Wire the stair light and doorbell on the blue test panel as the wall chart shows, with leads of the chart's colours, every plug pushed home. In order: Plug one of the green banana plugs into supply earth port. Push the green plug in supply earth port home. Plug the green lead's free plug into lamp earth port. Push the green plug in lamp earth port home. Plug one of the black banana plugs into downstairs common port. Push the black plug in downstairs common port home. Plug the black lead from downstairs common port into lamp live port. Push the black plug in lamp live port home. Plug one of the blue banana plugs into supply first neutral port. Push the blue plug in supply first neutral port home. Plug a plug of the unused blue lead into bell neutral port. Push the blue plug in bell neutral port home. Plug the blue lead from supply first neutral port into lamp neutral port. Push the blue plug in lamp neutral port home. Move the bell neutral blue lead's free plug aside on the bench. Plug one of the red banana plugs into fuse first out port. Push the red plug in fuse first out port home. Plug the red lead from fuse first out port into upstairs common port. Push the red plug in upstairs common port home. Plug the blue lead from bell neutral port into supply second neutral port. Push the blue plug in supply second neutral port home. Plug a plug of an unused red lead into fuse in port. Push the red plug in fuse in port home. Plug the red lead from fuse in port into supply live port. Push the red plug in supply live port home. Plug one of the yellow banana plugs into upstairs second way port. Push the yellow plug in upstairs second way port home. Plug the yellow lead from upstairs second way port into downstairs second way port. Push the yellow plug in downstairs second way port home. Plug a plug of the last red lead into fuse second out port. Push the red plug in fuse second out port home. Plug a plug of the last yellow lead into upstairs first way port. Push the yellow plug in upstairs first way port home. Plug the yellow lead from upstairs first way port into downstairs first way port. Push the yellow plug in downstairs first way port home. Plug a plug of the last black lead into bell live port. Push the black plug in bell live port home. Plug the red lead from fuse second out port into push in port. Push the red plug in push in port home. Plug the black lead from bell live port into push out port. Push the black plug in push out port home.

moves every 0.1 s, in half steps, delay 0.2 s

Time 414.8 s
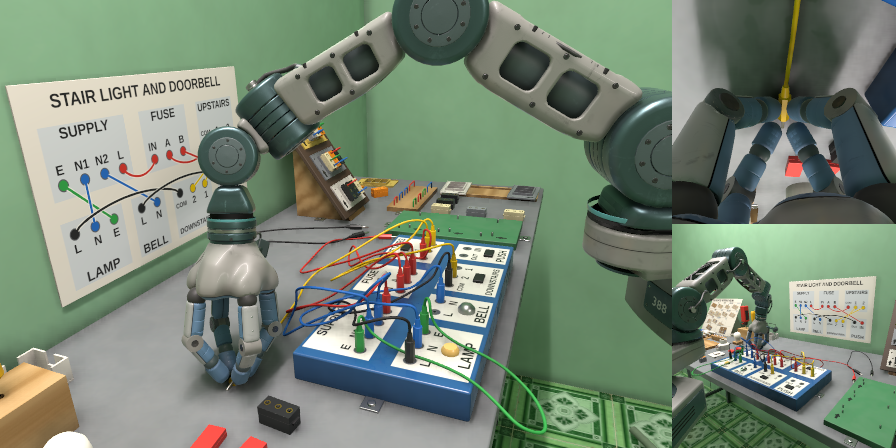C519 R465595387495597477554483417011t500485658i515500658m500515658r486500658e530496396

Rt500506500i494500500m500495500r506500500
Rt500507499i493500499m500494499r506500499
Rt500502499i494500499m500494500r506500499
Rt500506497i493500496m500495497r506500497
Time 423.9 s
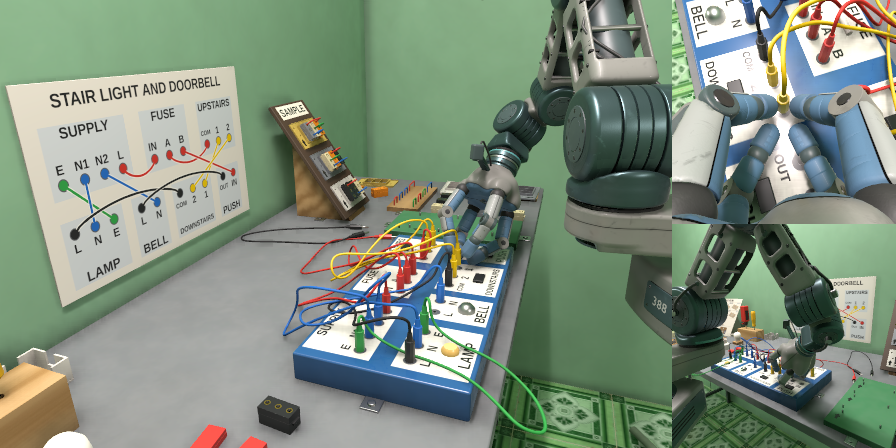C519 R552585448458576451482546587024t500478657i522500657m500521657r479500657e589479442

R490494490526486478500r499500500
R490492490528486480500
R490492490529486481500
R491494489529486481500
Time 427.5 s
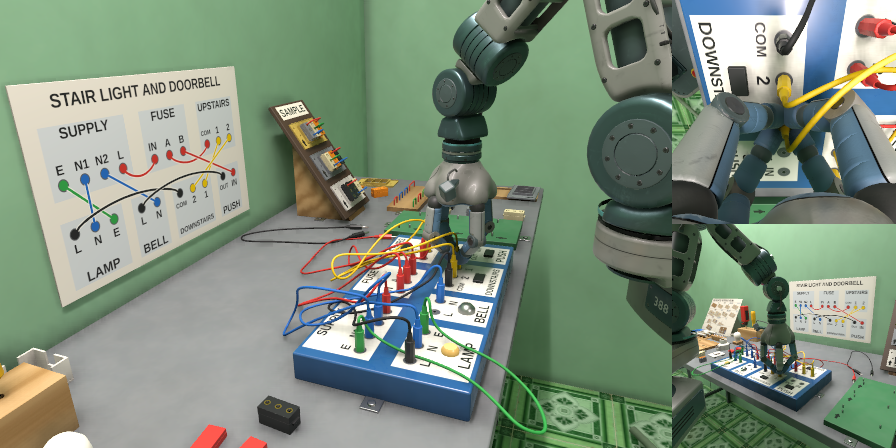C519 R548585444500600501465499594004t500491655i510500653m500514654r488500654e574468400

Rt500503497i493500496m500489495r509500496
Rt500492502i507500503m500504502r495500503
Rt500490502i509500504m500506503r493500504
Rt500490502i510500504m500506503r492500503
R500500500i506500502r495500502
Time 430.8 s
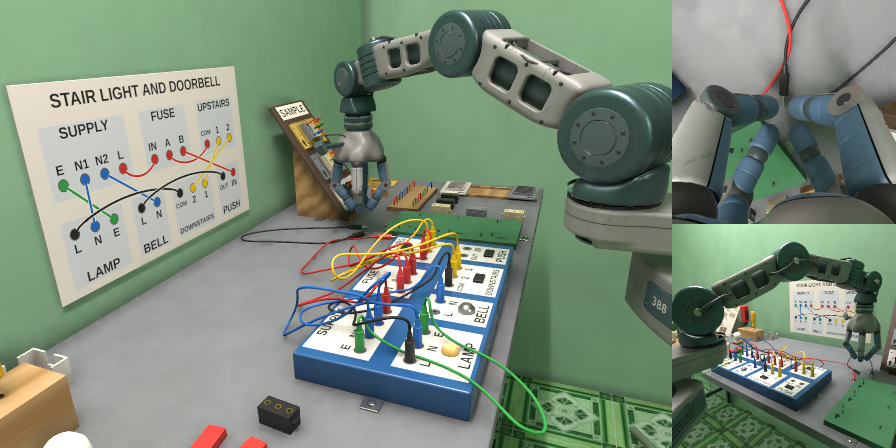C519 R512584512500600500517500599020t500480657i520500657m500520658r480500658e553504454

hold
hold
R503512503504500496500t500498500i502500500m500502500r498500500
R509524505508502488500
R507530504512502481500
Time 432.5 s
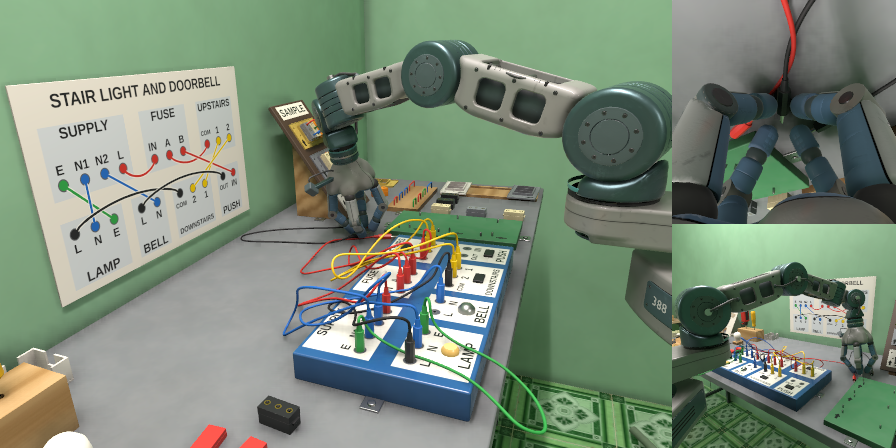C519 R511595512520597514516483597024t500478657i521500657m500521658r479500658e541514451

hold
hold
hold
R503498503t500501500i499500500m500499500r501500500
R507494504m500498499
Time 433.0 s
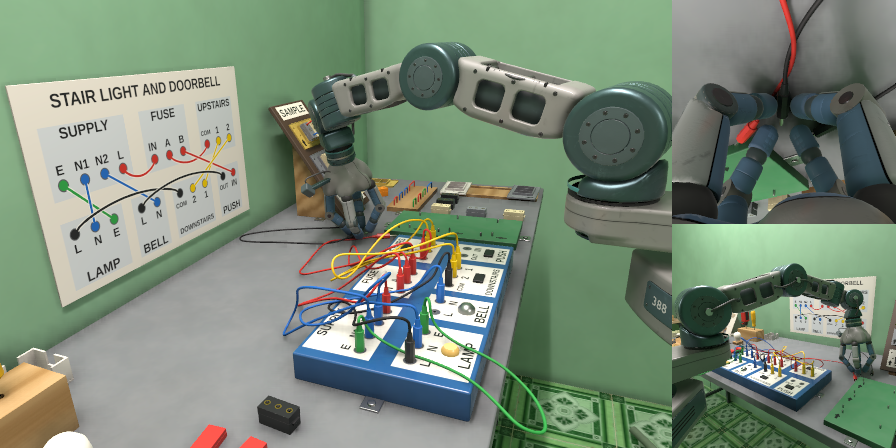C519 R511595511520597514516483597024t500478657i521500657m500521658r479500658e541514451

R513494507t500504498i494500498m500493497r507500497
R517498511t500501500i499500500m500499500r501500500
R514502511
R512506508
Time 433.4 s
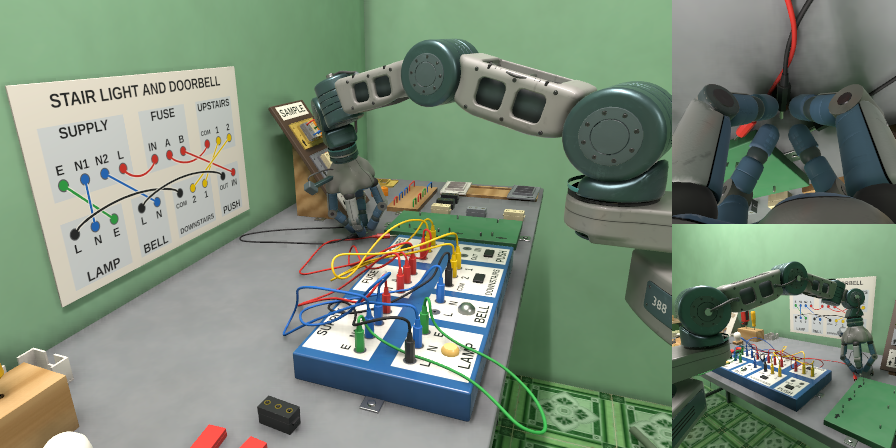C519 R513595513520597514516483597018t500481657i518500657m500518657r482500657e542513451

R506506503
R501504501m500501500
R500502500
hold
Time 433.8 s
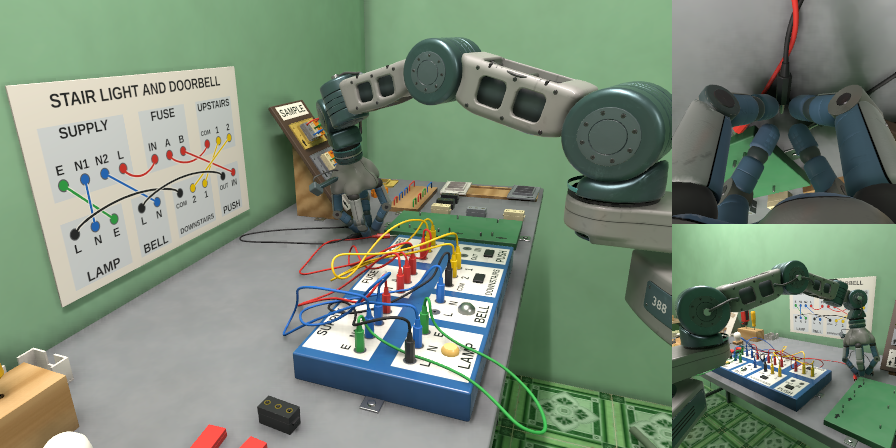C519 R514596514520597514516483597021t500480657i520500657m500520658r480500657e543513452

R500500500
hold
hold
hold
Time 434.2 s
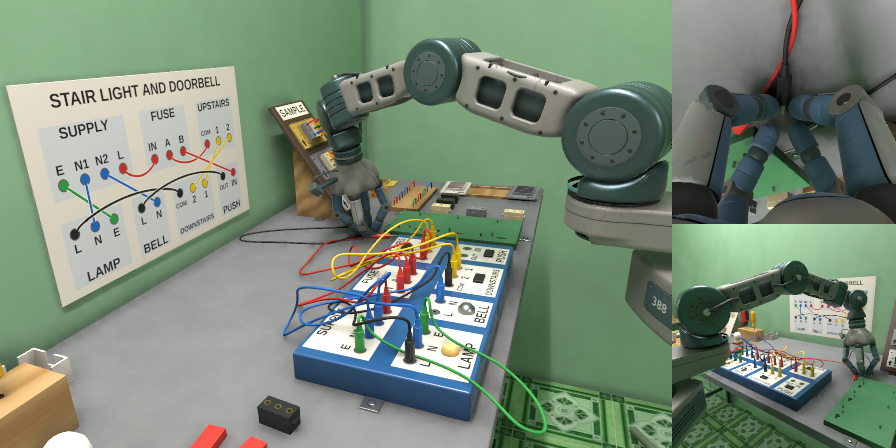C519 R514596514520597514516483597021t500480657i520500657m500520657r480500658e543513452

hold
hold
hold
R500502500
hold
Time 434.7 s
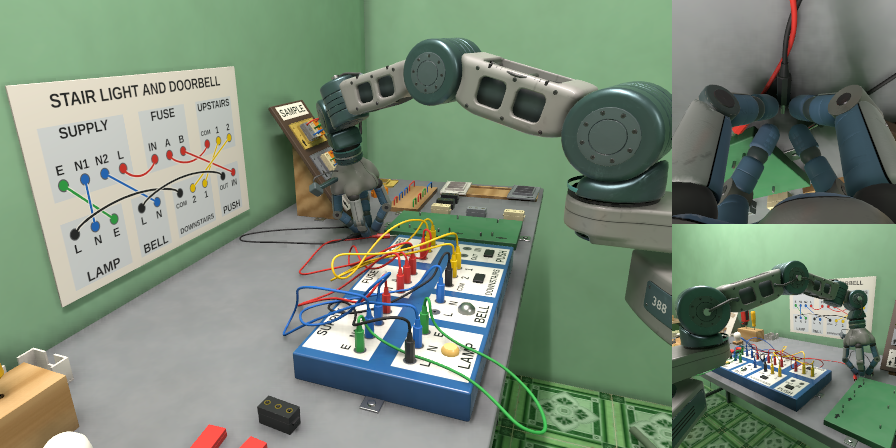C519 R514596514520597514516483597021t500480657i520500657m500520657r480500658e543513452

hold
R500502500
hold
hold
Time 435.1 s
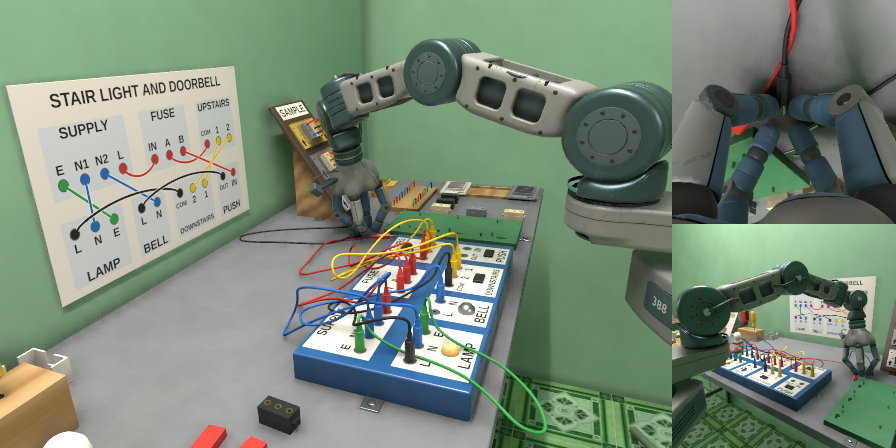C519 R514596514520597514516483597021t500480657i520500657m500520657r480500658e543513452

R500502500
R500504500
R500500500
hold
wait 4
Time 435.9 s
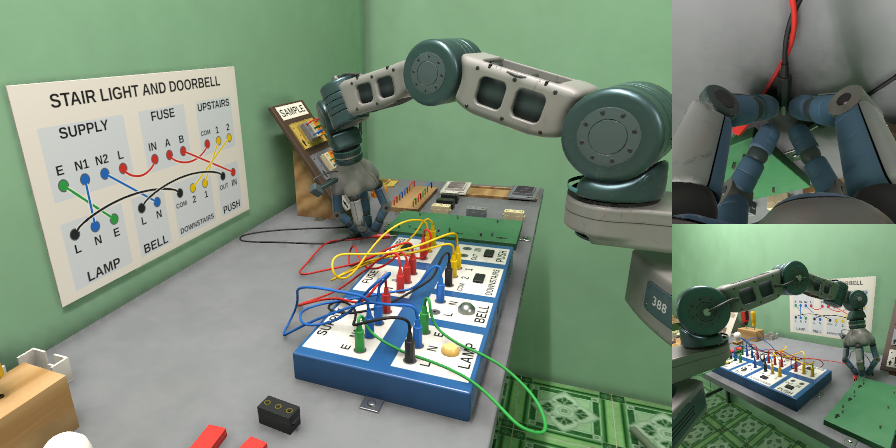C519 R514596514520597514516483597021t500480657i520500657m500520657r480500658e543513452

R496500496
R491500492
R487500490
R488500492
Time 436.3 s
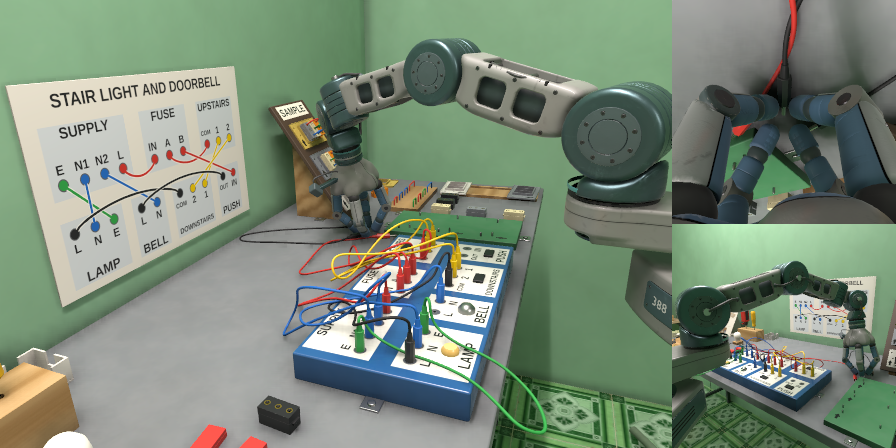C519 R513596513520597514516483597021t500480657i520500657m500520657r480500658e542513451

R490500493
R490500493
R490500493
R491500495
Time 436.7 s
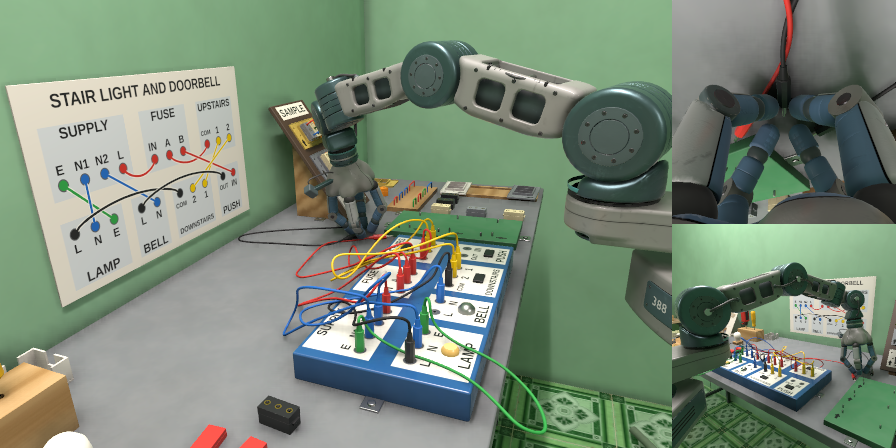C519 R511596511520597514516483597021t500480657i520500657m500520657r480500658e541514451

hold
hold
hold
R500496500
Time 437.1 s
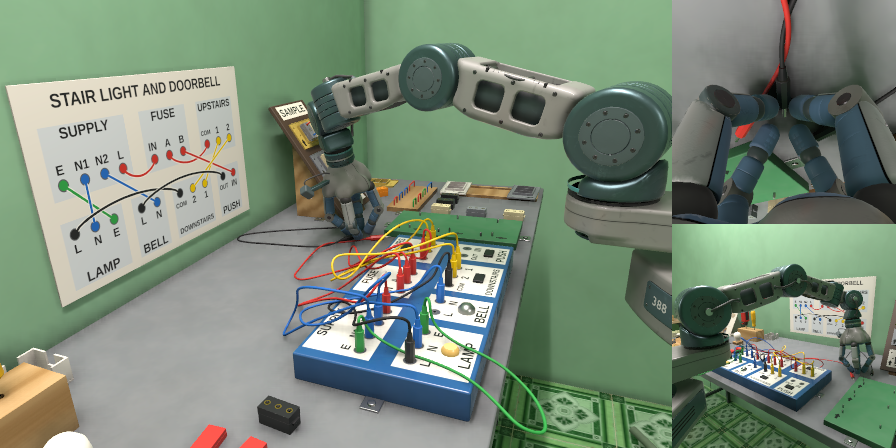C519 R510596511520597514516483597021t500480657i520500657m500520657r480500658e541515450

R499492499t500501500m500499500r501500500
R493492493500492500500t500504498i493500497m500493497r507500497
R486496489500484500500t500508496i489500494m500488494r512500494
R483498486500486500500t500501499i499500499m500498499r502500499
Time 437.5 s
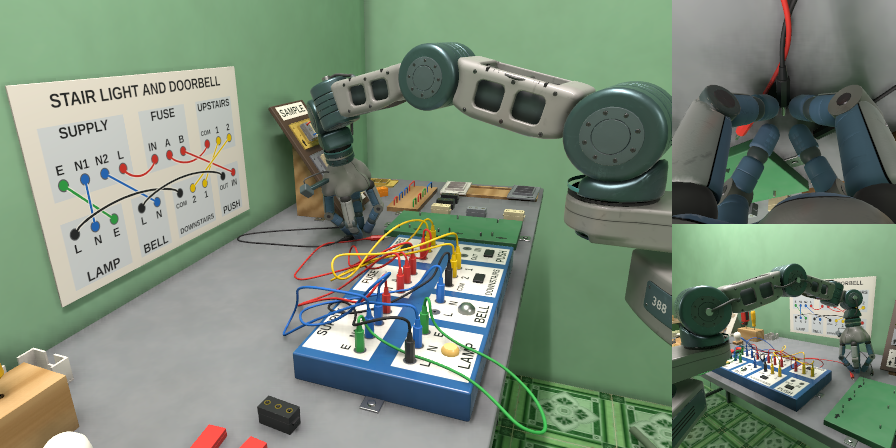C519 R509595510519597515513483598015t500482656i517500656m500517656r483500656e540514450

R484500488t500502499i496500498m500496498r504500498
R488502492t500505498i493500497m500492496r508500496
R493502493t500508496i488500494m500488493r512500493
R497504497m500489494
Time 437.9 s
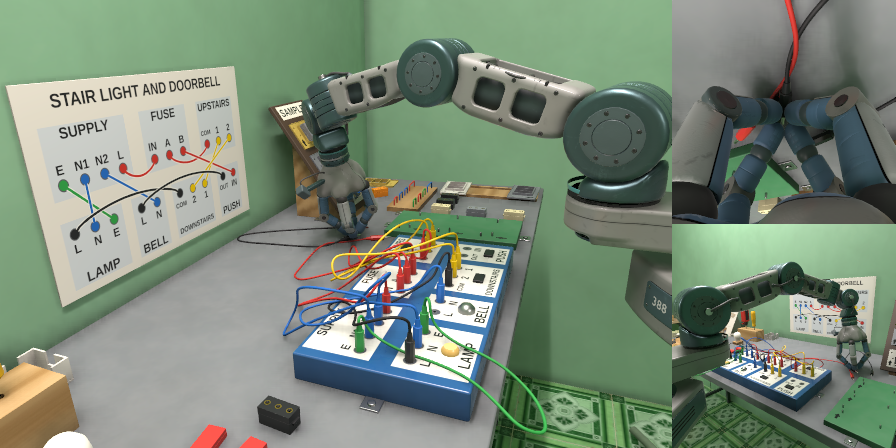C519 R506595507519597515508483598005t500487654i511500653m500511654r489500654e539513448

Rt500505498r509500495
R500504500
hold
hold
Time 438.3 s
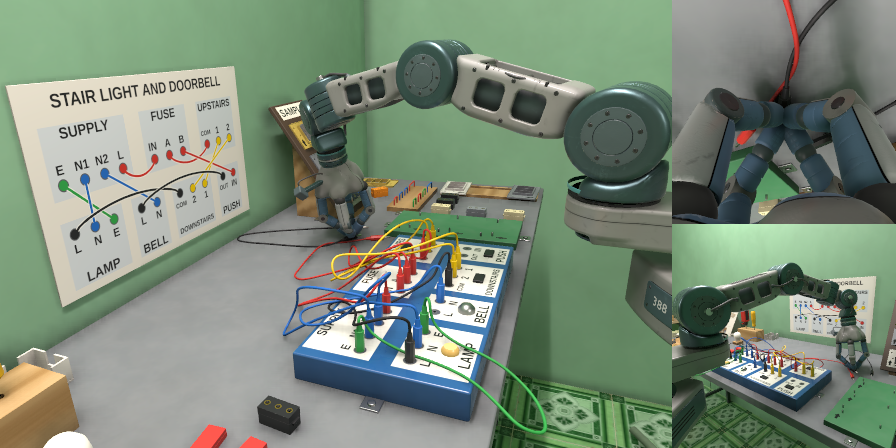C519 R506595507518597515508483598003t500488654i510500653m500511653r490500653e539513448

Rr509500495
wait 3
R501504501
R503504503i492500496
R503506503t500502499i495500498m500494498r505500498
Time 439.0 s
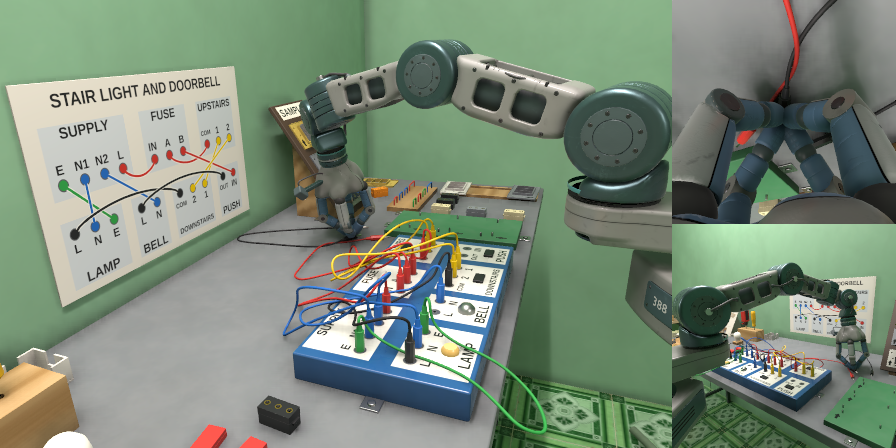C519 R506595507518597515508483598003t500488654i510500653m500511653r490500653e539513448

Rt500496502i504500502m500503502r496500502
Rt500492503i509500504m500509504r490500504
Rt500492503i510500504m500509503
Rt500494502i510500504
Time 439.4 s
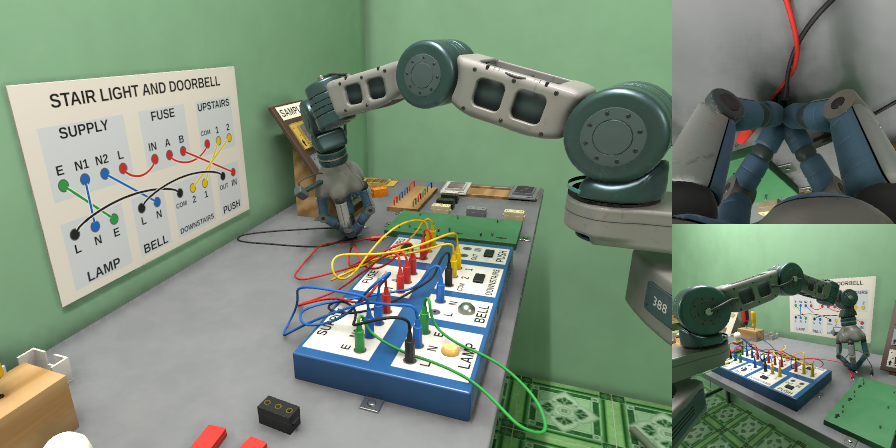C519 R506595508518597515508483598007t500486655i512500654m500512655r488500654e539513448

Ri504500502
hold
R500502500t500498501
hold
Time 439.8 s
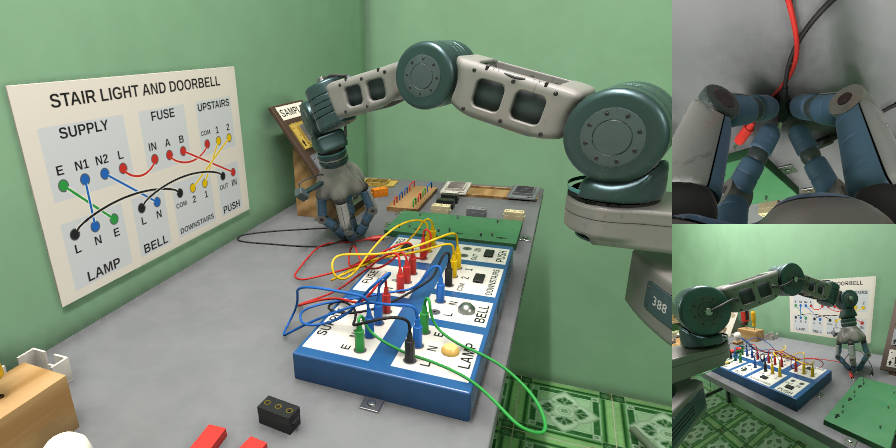C519 R506596508518597515508483598021t500480657i521500658m500520657r481500657e539514448

Rr499500500
Rt500497501
hold
hold
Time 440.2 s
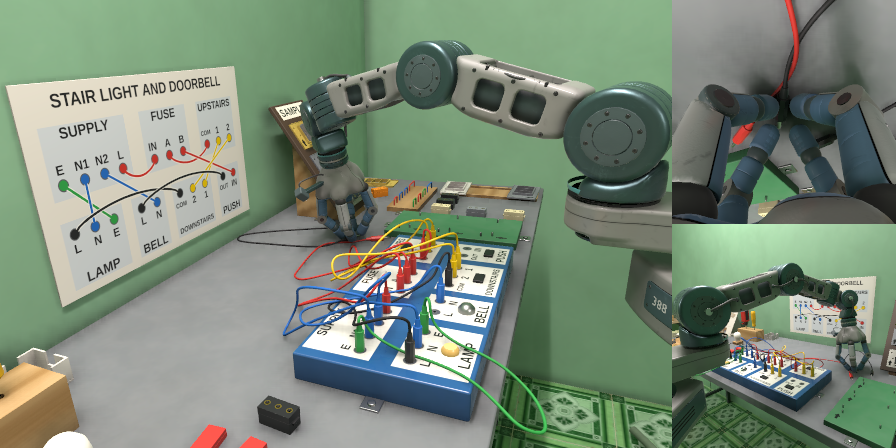C519 R506596508518597515508483598021t500480657i521500658m500520657r480500657e539514448

hold
hold
hold
Rt500497502
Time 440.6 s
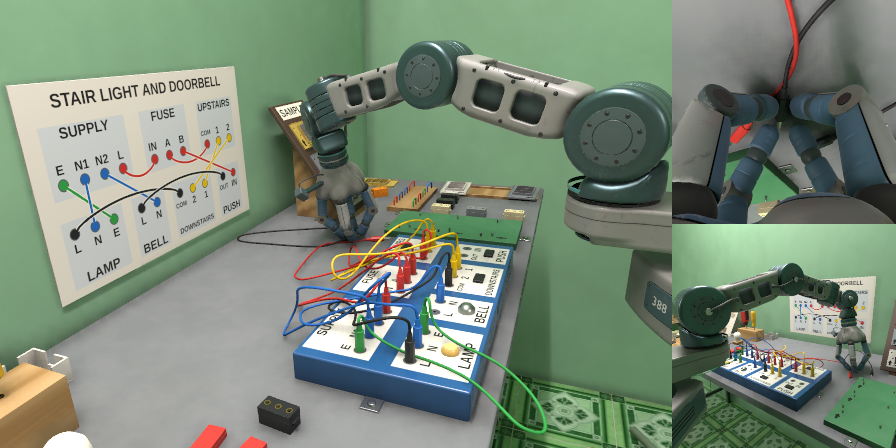C519 R506596508518597515508483598021t500480657i521500658m500520657r480500657e539514448

hold
hold
hold
hold
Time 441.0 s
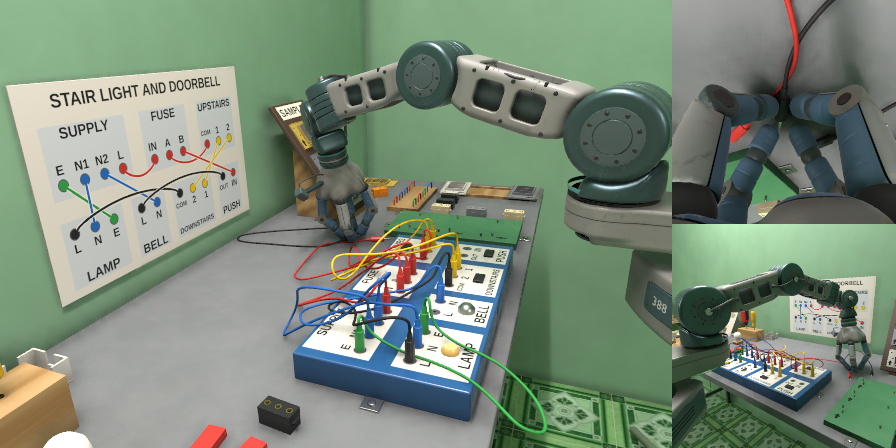C519 R506596508518597515508483598021t500480658i521500658m500520657r480500657e539514448

hold
hold
Rt500496501
R500502497500504500500
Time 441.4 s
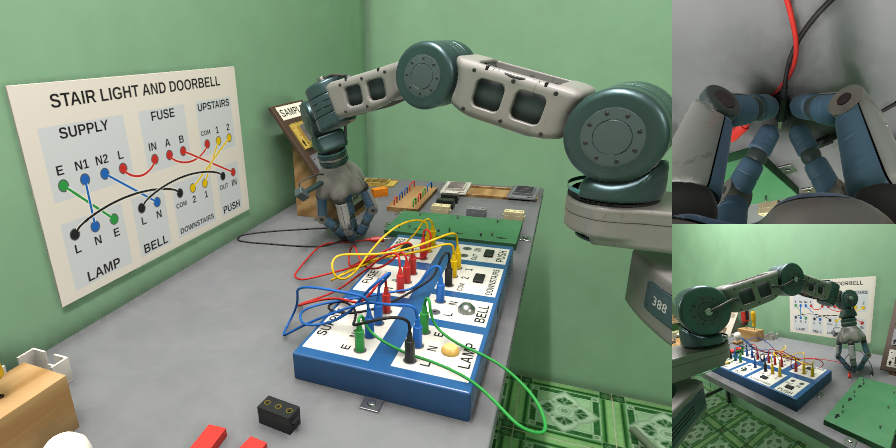C519 R506596508518597515508483598021t500480658i521500658m500520657r480500657e539514448

R500500494500510500500
R500500494500512500500
R500502494
hold
hold
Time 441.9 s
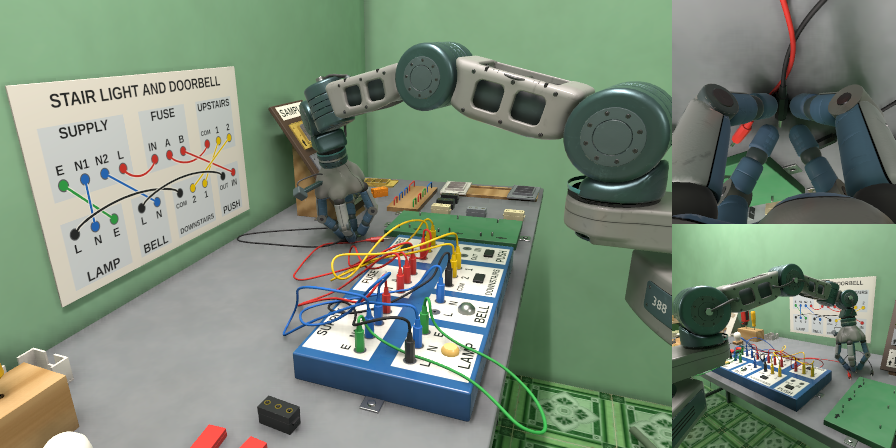C519 R506596507519597514515483597023t500479658i521500658m500520657r480500657e539514448

Rt500498501
R500500500t500504500i494500499m500495500r504500500
Rt500505500
Rt500505500i494500500r504500500
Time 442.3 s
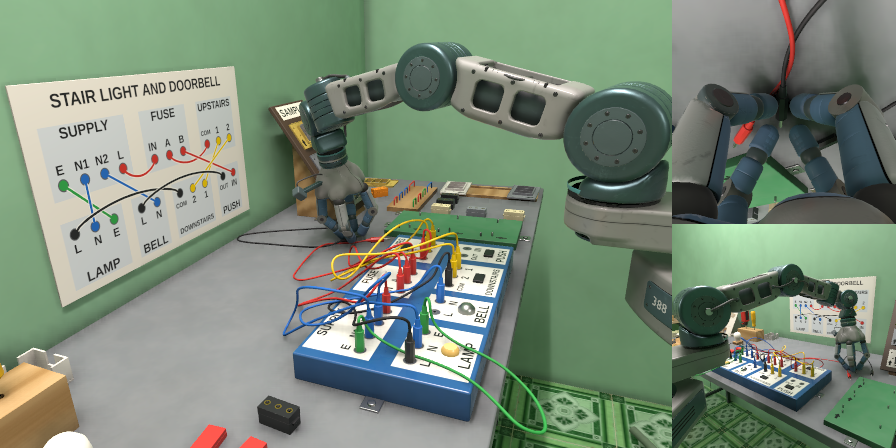C519 R506596507519597514515483597022t500479658i521500658m500520657r480500657e539514448

Rt500505500i495500500m500495500r504500500
Rt500506500i495500500m500495500r504500500
Rt500506499i494500499m500495500r504500500
Rt500507499i494500499m500495500r505500500
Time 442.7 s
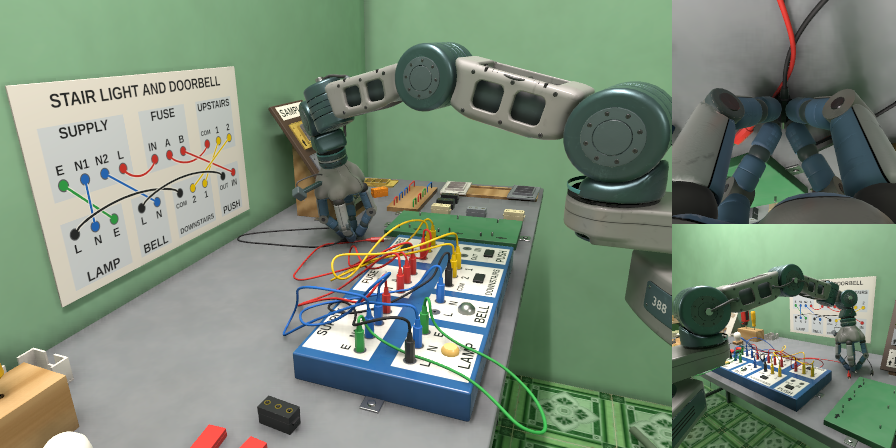C519 R506596506519597514514483597011t500484658i515500658m500515657r484500657e539514448

Rt500507499i493500499m500495500
Rt500503499i493500499m500494500r505500500
Rt500502498i492500498r506500499
R501504501r507500499
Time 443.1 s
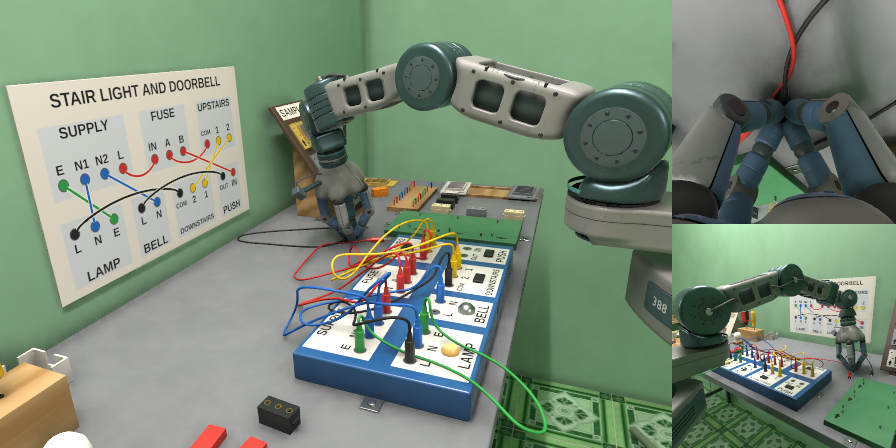C519 R506595506519597514514483597004t500488659i513500660m500511659r488500658e539514448

Rt500508497i489500495m500491495r508500496
Rt500513494i483500490m500484490r514500491
Rt500517491i477500485m500479486r519500487
Ri477500486r518500488
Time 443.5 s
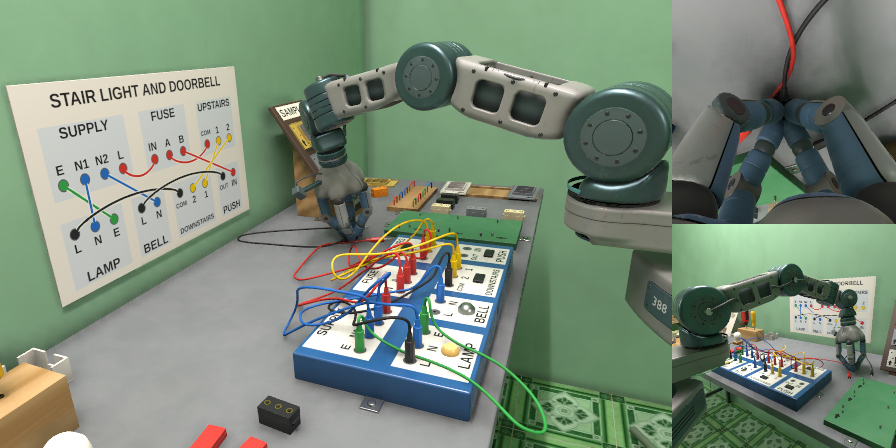C519 R506595506519597514514483597002t500487659i512500660m500509659r490500658e539514448

hold
hold
hold
hold
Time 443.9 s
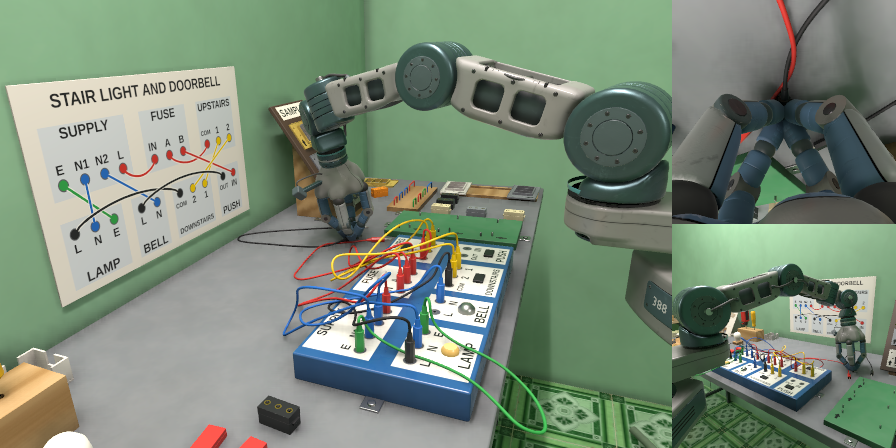C519 R506595506519597514514483597002t500488659i512500659m500509658r490500657e539514448

hold
hold
hold
hold
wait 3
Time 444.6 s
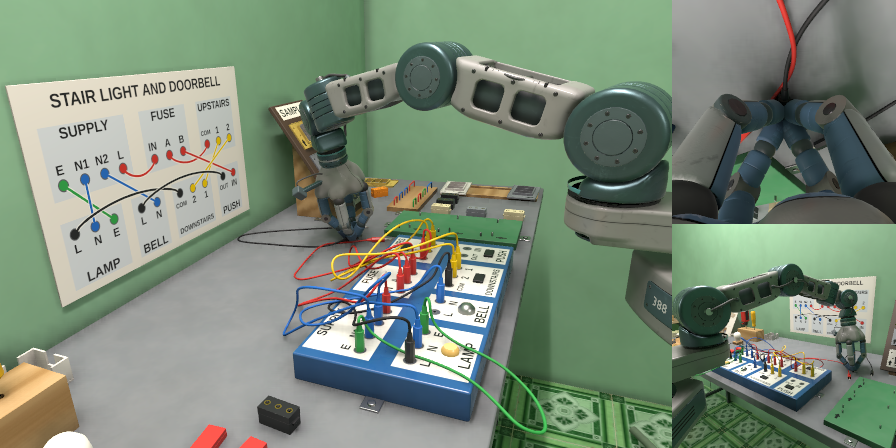C519 R506595507519597514514483597002t500488659i512500659m500509658r490500657e539514448

hold
hold
hold
hold
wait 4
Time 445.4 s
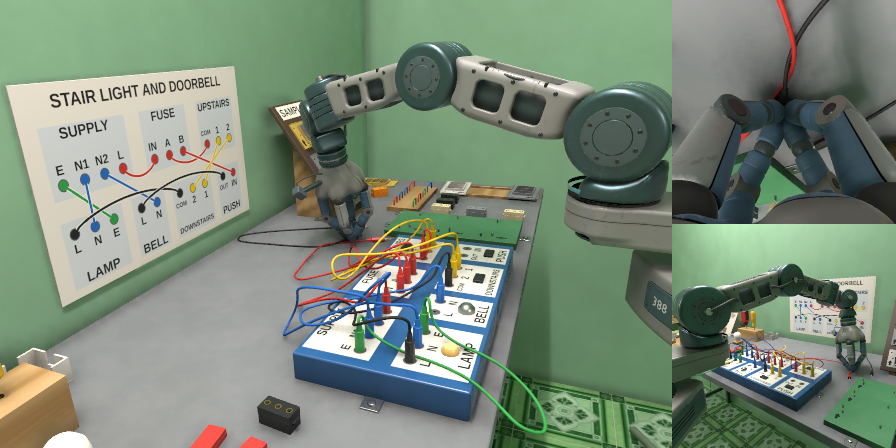C519 R506595507519597514514483597002t500488659i512500659m500509658r490500657e539514448

R500490503499504501500t500518490i474500484m500477485r521500486
R500476503496508504500t500523487i468500478m500471480r527500481
R504454501493514510500t500523486i467500477m500470478r528500480
R504436496493518513500
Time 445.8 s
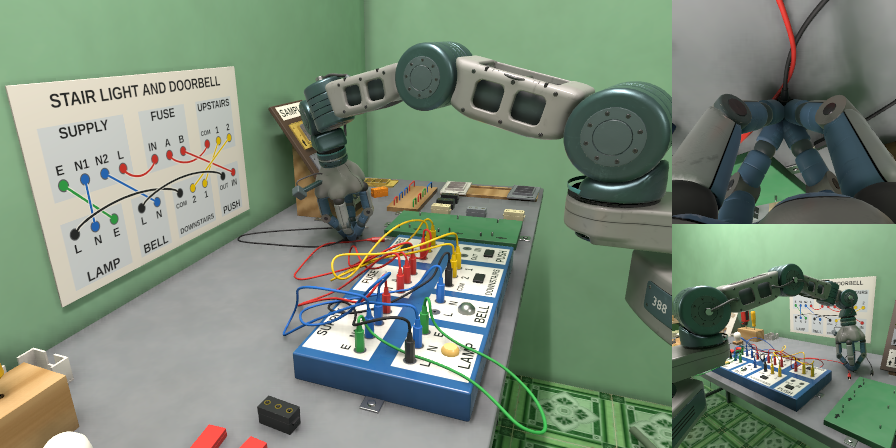C519 R506594507519597513516484597001t500488659i512500659m500508658r490500657e540513448

R508420488492520514500r528500480
R511414480492520514500
R515414464492520514500e529460456
R513422449493520516500e530472443
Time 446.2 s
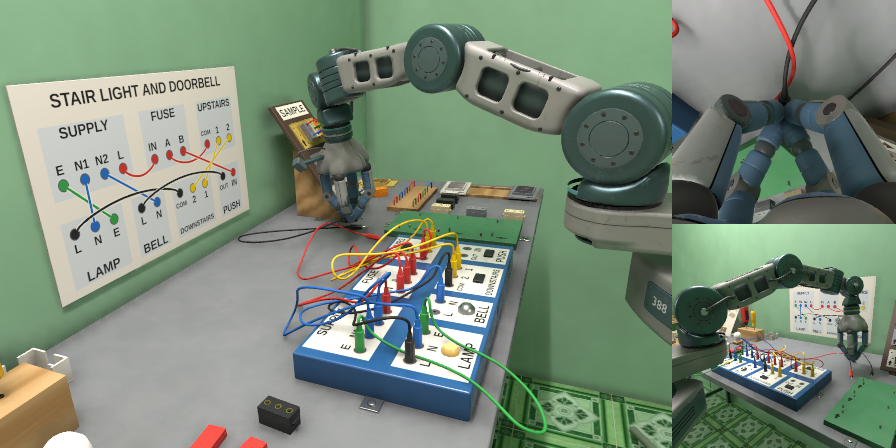C519 R508578505509599505532492594001t500488659i512500659m500508658r491500657e545504446

R513432437493520516500e541476440
R520440436493520516500e557458446
R522446430493520516500
R518452423493520516500
